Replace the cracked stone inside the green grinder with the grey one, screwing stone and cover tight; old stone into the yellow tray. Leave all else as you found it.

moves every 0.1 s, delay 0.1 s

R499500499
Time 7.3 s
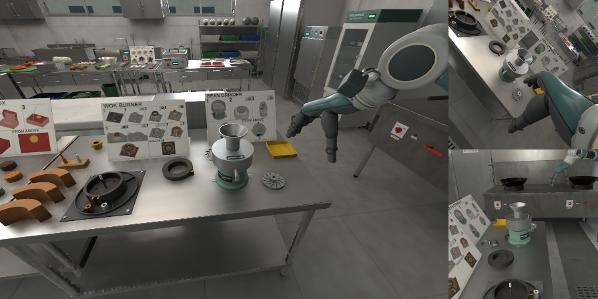C535 R553561340500600501453500588096t515488623i521606624m504606625r487607622l472604602e613525253

B502497498
B508491494
B516481488
B524472483
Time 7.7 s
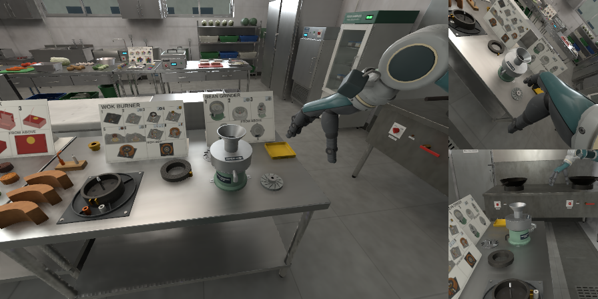C535 R553561340500600501453499588096t515488623i521606624m504606625r487607622l472604602e613526254

B530464478
B534459474
B536455471
B537453471
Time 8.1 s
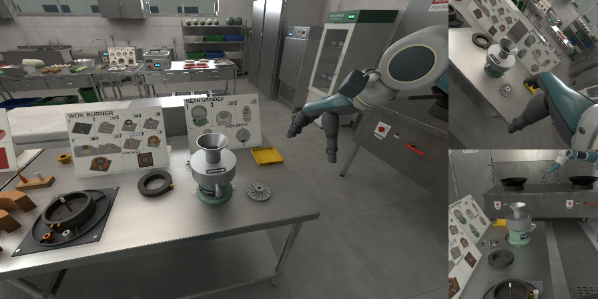C535 R553561340500600500453500588096t515488623i521606624m504606625r487607622l472604602e612526251

B537454471
B535457473
B531463476
B525469481
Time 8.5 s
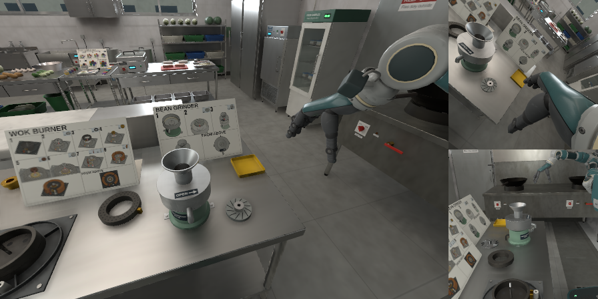C535 R553561339500600500453500588096t515488623i521606624m504606625r487607622l472604602e611525251

R498498497 B519478486
B511487491
hold
hold
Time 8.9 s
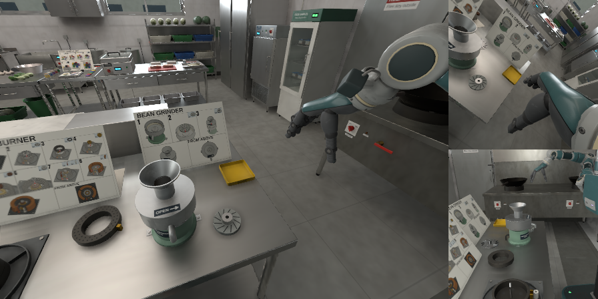C535 R552561339500600500453500588096t515488623i521606624m504606625r487607622l472604602e612525252

hold
hold
hold
hold
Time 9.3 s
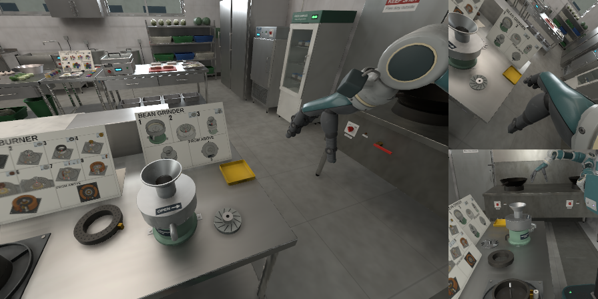C535 R553561340500600501453500588096t515488623i521606624m504606625r487607622l472604602e613525254

hold
hold
R493504500499502503500t500504501i500497501m500496500r500496500l500497502
R486510503497505507500i500495501m500495500r500495500
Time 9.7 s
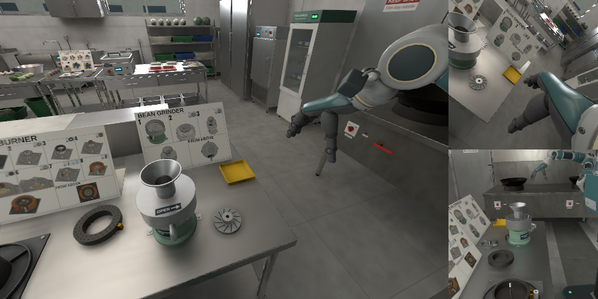C535 R552561340500600500453499588096t515488623i521606624m504606625r487606622l472604602e613525253

R474520506494508512500t500504501m500495500r500495500l500497502
R464527509492511517500t500503501m500499500r500496500l500497502
R456531509491511522500t500510502i500496501m500498500
R452530509491510524500t500502500i500498500m500498500
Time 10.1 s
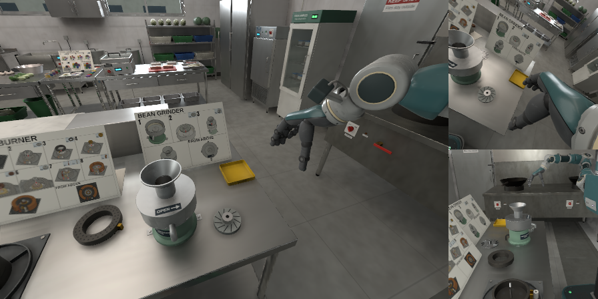C535 R540570342479597492465500594092t515493625i521600625m504601625r488600622l472599605e612526259

R449528508492507525500t500505501i500497501e500516533
R448526507493505525500t500513501i500492501m500495500e499521536
R447525507493503526500t500501500i500499500m500499500e499530539
R446523507493501527500t500505500i500497500m500498500
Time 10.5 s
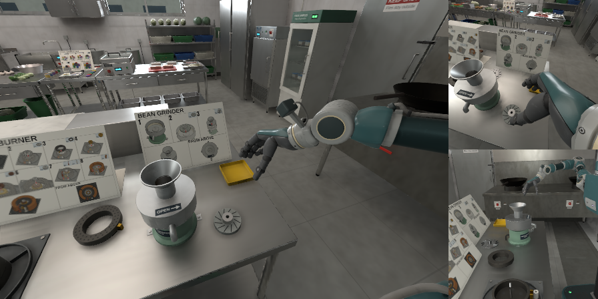C535 R520581346449585485473500596080t515501626i521595626m504598625r488599622l472598606e612532273

R445523507493501526500t500490498i500505499m500502500
R446522506494501525500i500504499
R451519502496503521500
R457515498497506517500
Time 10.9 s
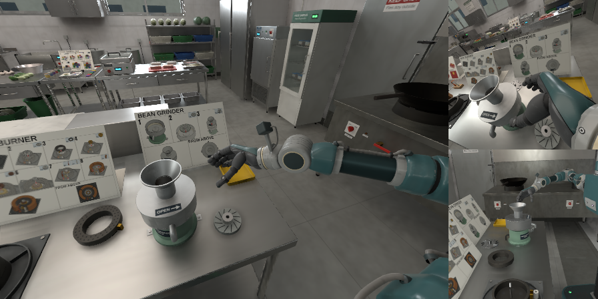C535 R494591349419555478474501597086t515497625i521598626m504599625r488599622l472598606e610555291

R460512494498509513500e479580513
R464511491499513508500e471589505
R468509491500517505500
R473505492500517504500
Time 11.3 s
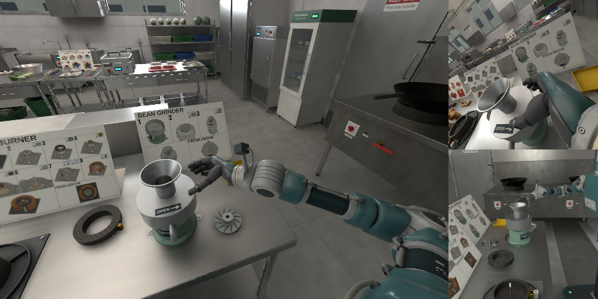C535 R478596347409541489489501599088t515495624i521598625m504599625r488599622l472598606e601591298

R478503492500514503500
R486502494501509501500
R494501497501504500500
hold
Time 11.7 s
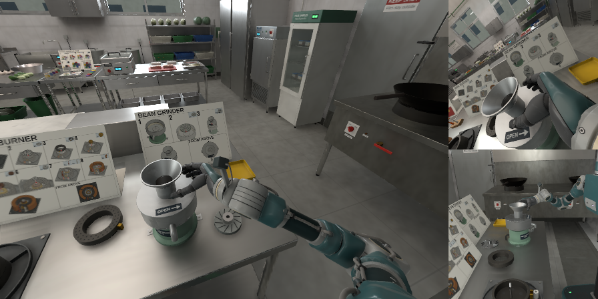C535 R470597345407537506506500600088t515495624i521598625m504599625r488599622l472598606e586615297

hold
hold
R499499498
R498499498t500503500i500496500m500497500r500497500l500497501
R492500499500502500500t500505500i500495500m500495500r500495500l500496502
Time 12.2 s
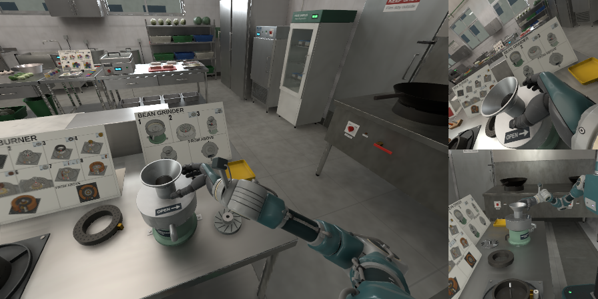C535 R470597345407537506506500600088t515495624i521598625m504599625r488599622l472598606e585615296

R486502500500503500500t500505500i500495500m500495500r500495500
R481504501500503500500t500501500i500499500m500499500r500496500
R480505501500503500500t500510501i500494501m500497500
R482504500t500519500i500490501m500495500
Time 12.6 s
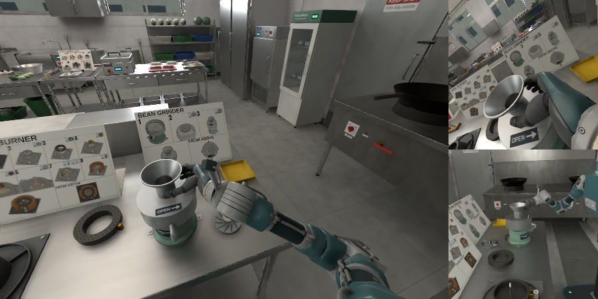C535 R464598346408537509510500600078t515500624i521593625m504594625r488593622l473594608e578620298

R486504499500501500500t501521500i500489501m500494500r500495500l499496502
R491503500t502527496i500485499m500491499r500494500l498494502
R495503501t503531494i500486498m500492499
Rt503534491i500483496m500487498r500496500l497495501
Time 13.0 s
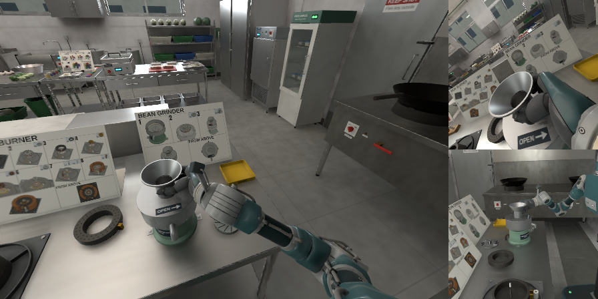C535 R459599346408537510511500599053t515514625i521579626m504585625r488588622l475592608e570624299

R498502503t503535490i499482496m500488499r500492500l497490501
Rt503535490i499480496m500490499r500488500l497486501e501498502
R497502503499500500500i499482497
R497503503499495500500t504537490l496496501
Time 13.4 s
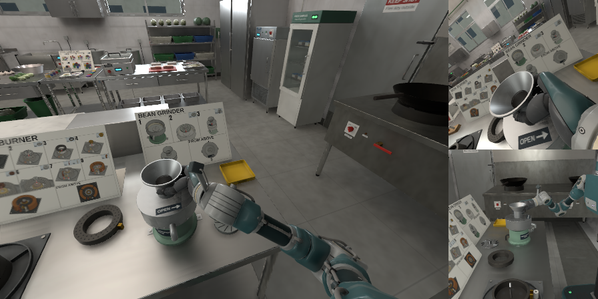C535 R459599346408537510511500599049t514514624i521577625m504579624r488578622l476582609e570624300

R498503503500490500500t504537490m500493499r500496499l496500500
R497503504499483500500
R497503505499478500500e530460517
R498503505499478500500e529452520
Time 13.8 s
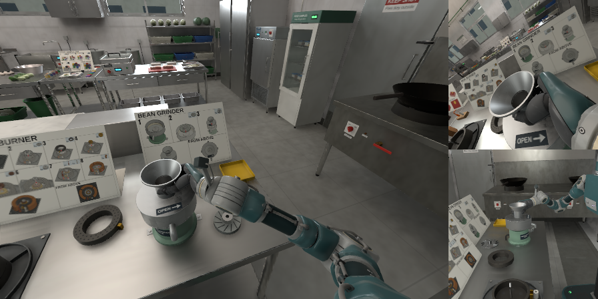C535 R458599346408538494493499600048t516514625i520577625m504578624r488577621l476579608e575618303

R500502504498479500500
R501502505498480501500t500536490
R502502506498481501500
R502502507498482500500e503475512
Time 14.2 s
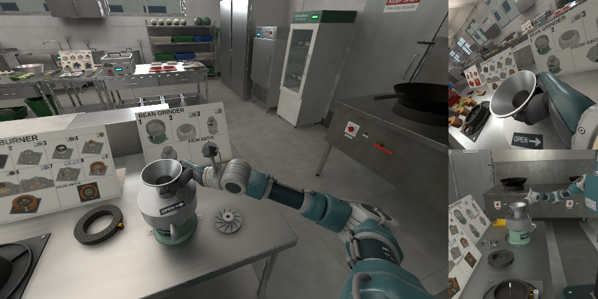C535 R458599346414538467464499593047t517514625i520575625m504578624r488578621l477580608e584601310

R502502507499483500500t499536490i500485497m501493499l493501501e495489509
R501502508499483500500
R501502508498482500500
R500502509498475499500
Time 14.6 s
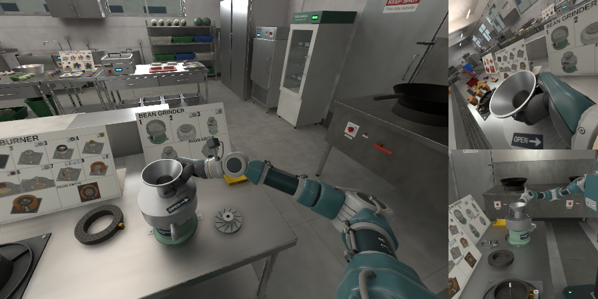C535 R458599346425538446441499581047t517514625i520575625m504578625r488577621l477579608e582596315

R499502510499466499500
R498502511499461500500t498536490i500486497l492501500
R497501511499460500500t501537490i500485497l495497501
R496501510499461500500
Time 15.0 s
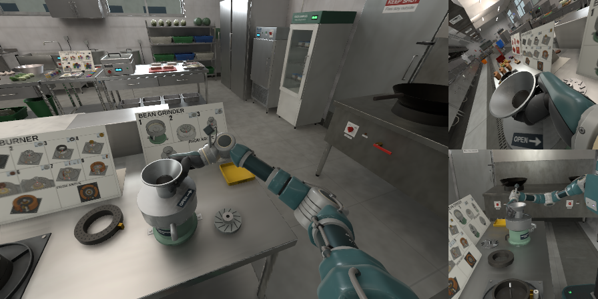C535 R458599346460538416410499543048t517514625i521575625m504578625r488578621l477580608e563602322

R496501510499464499500
R496500509500470499500
R497500509500477499500
R498498509500485499500
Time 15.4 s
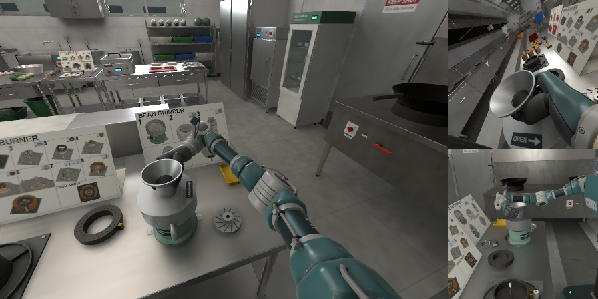C535 R458599346505538408400499495048t518514625i521575625m505578625r488577621l478579609e533594330

R499495509500492498500
R499494509
R499494509500500499500
hold
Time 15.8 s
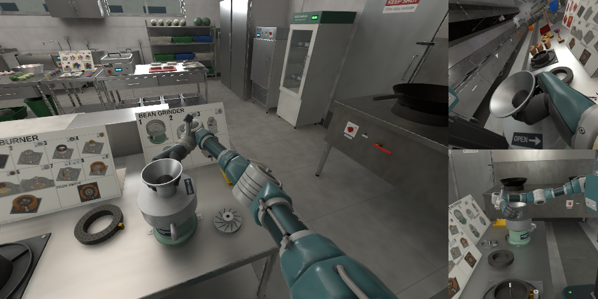C535 R459599346516537409401500483048t517514625i521576626m504579625r488578622l477579609e523588331

hold
R499487509
R500480509500503500500
R505477517500510501500
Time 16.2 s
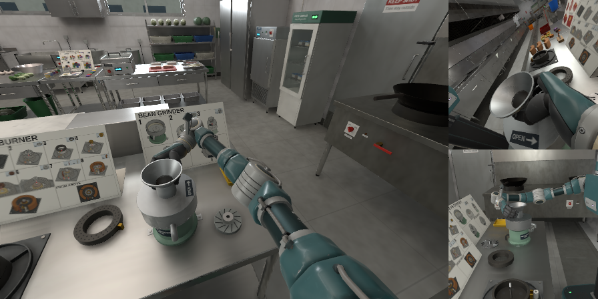C535 R459598346516537409401501483049t515515625i520578626m504579625r488578622l474577609e522587330

R512475529500520502500e527490508
R521479543500530502500i502478496r500496500
R529484548500538502500t508523492r500497500
R531493548500542501500t503512496i501479495m500490499r500497500l500495500
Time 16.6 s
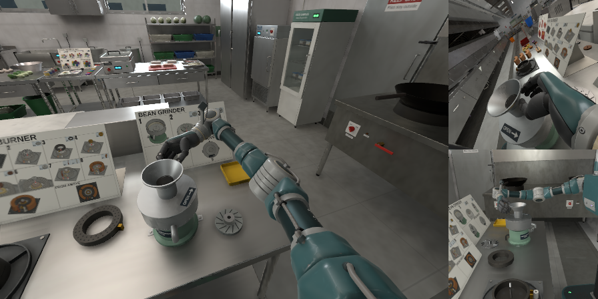C535 R464591358486538408401501515007t516547617i520566624m505572624r488573621l473577609e534585330

R529499550500543501500t498476509i501506503m499498502r500497501
R526500550500542501500l500496500e554509486
R516499532500528500500
R507498511t500492501m500501500
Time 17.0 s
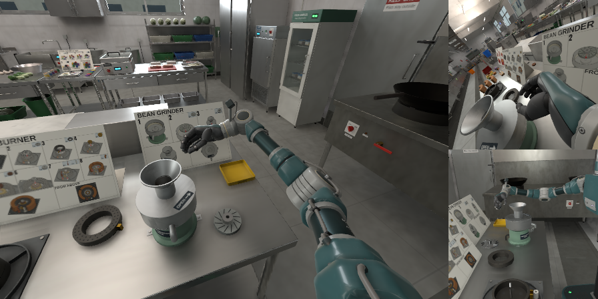C535 R471591378442538428422500563019t515533623i521565625m504568625r488570622l473572609e557590327

Ri500501500
hold
hold
R504500490500505500500t500499500i500501500m500501500r500501500l500501500
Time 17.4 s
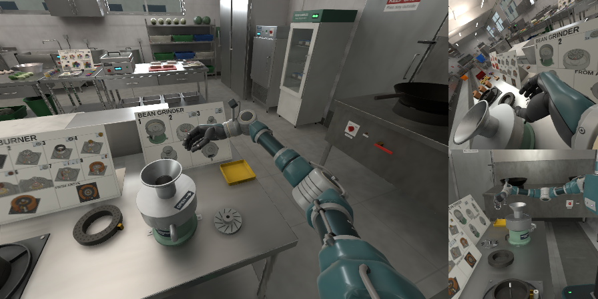C535 R473591382435538434429501570029t515525624i521568626m504569625r488570622l473572609e561590326

R507501480500511500500t500493500i500507500m500506500r500506500l500506500
R511502470500517500500t500488500i500512500m500512500r500511500l500510500
R513502464500521500500t500484500i500516500m500516500r500512500l500515500
R513502463500521500500t500483500i500517500m500517500r500515500l500514499
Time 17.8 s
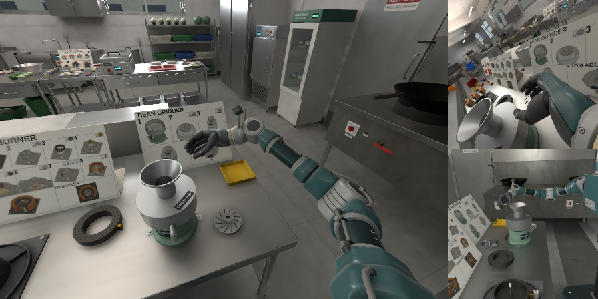C535 R475592375426538444440501580042t515519624i521575626m504575625r488576622l473578610e575592319

R510501466500518501500t500482500i500517500m500517500r500517500l500513497
R507501470500516501500t500487500i500512500m500512500r500515499l500510496e536468478
R506502473500515500500e529464482
R505502476500513500500e519473486
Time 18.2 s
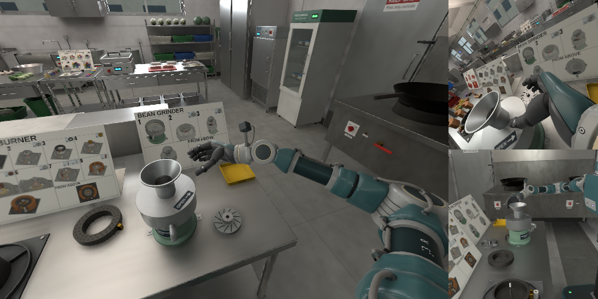C535 R480593362413538469467500594087t515496624i521598626m504598625r488597622l472597606e596583307

R500502479500510500500
R497502482499508500500
R496502483499508500500
R497502483500508500500
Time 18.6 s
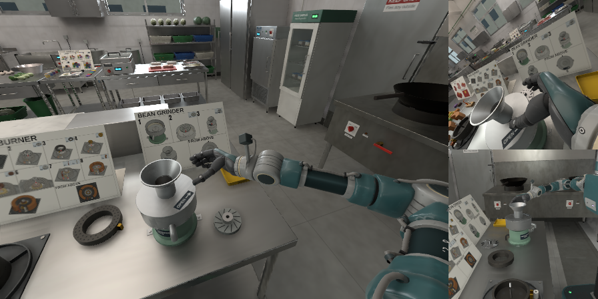C535 R480594355409538482480500598089t515495624i521599626m504598625r488599621l472599605e602576303

R492502483501510500500
R483504482500512500500
R478505483500513501500
R478504485501511501500
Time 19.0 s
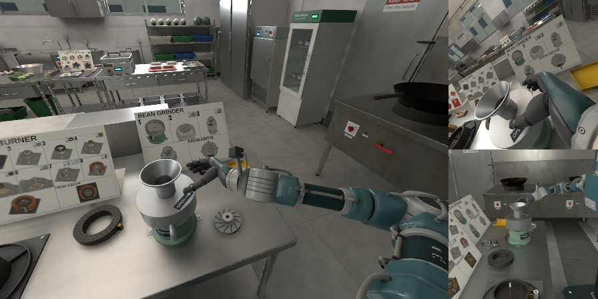C535 R476596348407538497497501600089t515495624i521598626m504599625r488599621l472599605e601583302

R484502489501507500500
R492501494500503500500
hold
hold
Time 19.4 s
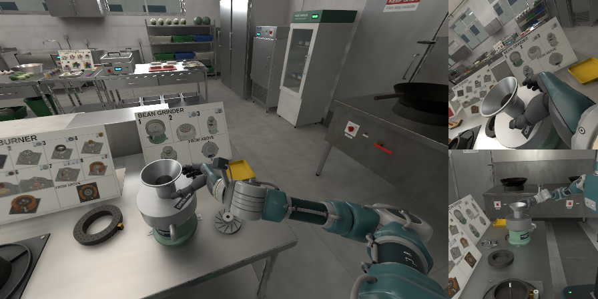C535 R471597345407537506507500600089t515495624i521598626m504599625r488599621l472599605e593596304

hold
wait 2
R498499498
R498499497
hold
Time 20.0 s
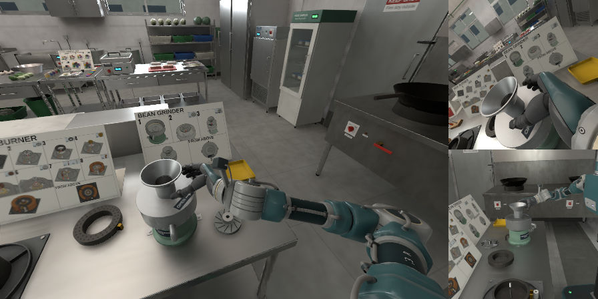C535 R470597345407537506506500600089t515495624i521599626m504599625r488599621l472599605e593596304

hold
R500499499
R499499499t500502500i500499500m500498500r500497500l500498501
R494500499500501500500t500505500i500496500m500495500r500494500l500496502
R488502498500503500500r500494500
R482503499500504500500t500504500i500497500m500495500l500497501
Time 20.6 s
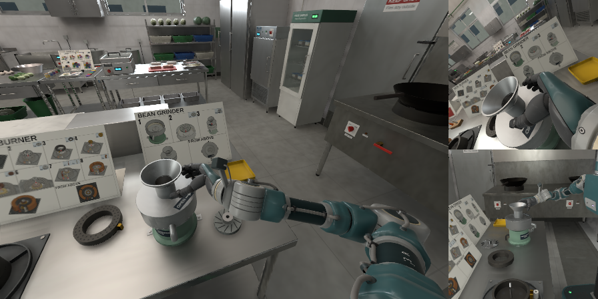C535 R470597345407537506506500600086t515496624i521598626m504597625r488598621l472598606e592598305

R479504499500504499500i500497500l500498501
R480504499t500507501
R485504500t501516501i499493501m500496500r500496500l499496502
R491504500t501526498i499488500m500493499r500495500
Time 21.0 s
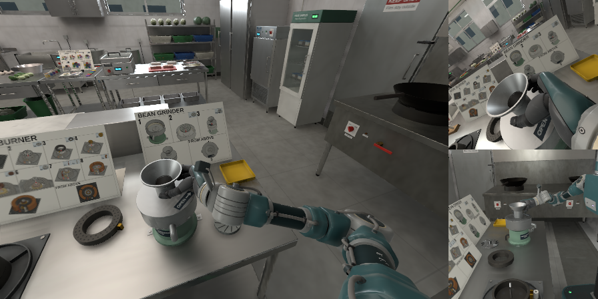C535 R462599345408538511512500599075t515502625i521592626m504592625r488593621l474595607e581607308

R495503499500500501500t502533494i499483499m500490499r500495500l498494502
R497502499t502529494i500486499
R498502502t503534491i500482497m500486499r500494500l497492502
R498502503t503533490i500480496r499490500l496487501
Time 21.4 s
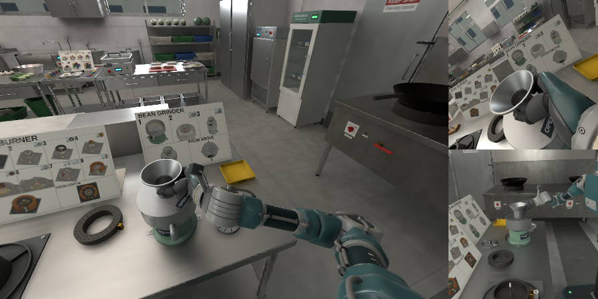C535 R459599345408537511511499599050t515517624i520582626m504583624r488588621l476592608e578609309

R497502502t503534489i500480496m501488498r499489500l496487501
Rt503536489m501489498l496492500
R498502501499500500500t503536489r500496500l496498500
Rt503536490i500483497
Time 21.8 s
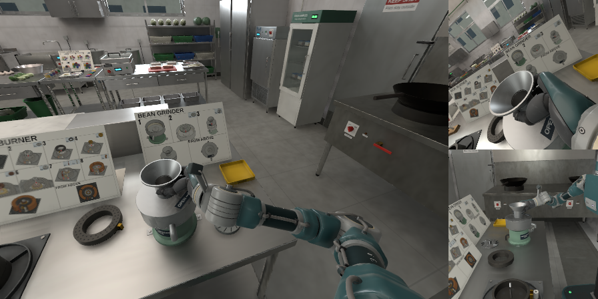C535 R459599346408537511512499599049t515516624i520579625m504580625r487579621l476582608e578609309

hold
hold
R498502500499496500500t503537489
R499501500499491500500
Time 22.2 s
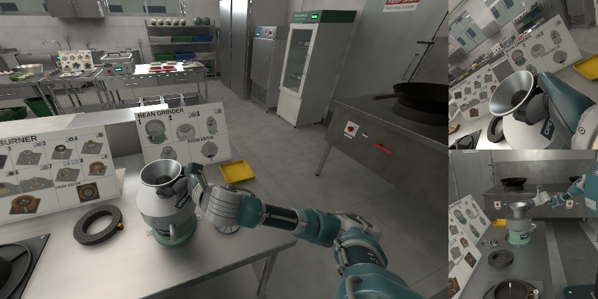C535 R459599346408538511511499599049t515516624i520579625m504580625r487579621l476582608e578609309

R499501501499485500500
R499502501499480501500
R498502501499478501500t503535489l495499501
R497502501498478500500
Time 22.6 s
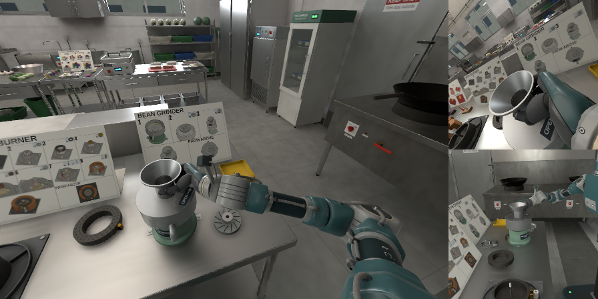C535 R459599345408538488487499599049t516516624i521579625m504580625r487579621l476582608e584600310

R498502501498480500500e509455513
R498501501498485501500
R499501501499488500500
R499502502499490500500e498487505
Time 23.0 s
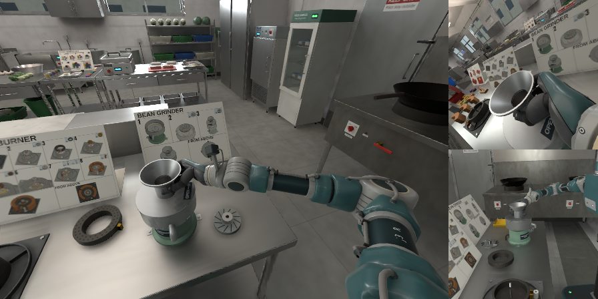C535 R458599345414538466463499593049t515516624i521579625m504580625r488579622l476582608e587584314

R498502502499490500500
R498502501499490500500
R496502503498484500500e485527502
R495502504498475500500e472537506
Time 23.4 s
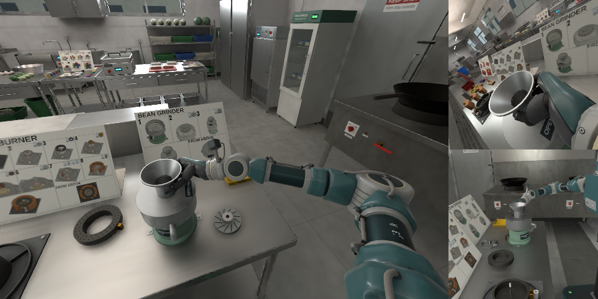C535 R459599346422539451447499585049t516515624i521579625m504579625r488579622l476582608e586582317

R495502504498467500500
R494501503499464500500
R493501503499462500500
R493501502499461500500t503536490r501496499
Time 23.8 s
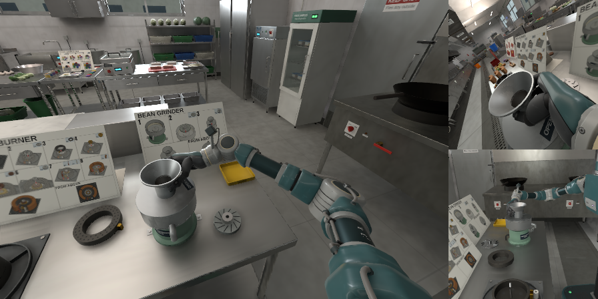C535 R458599346453539421414500551049t516515624i521578625m504579625r488578622l477581608e570594322

R493501501498464500500
R494501500499469500500
R495499499499476499500
R497496499499485499500
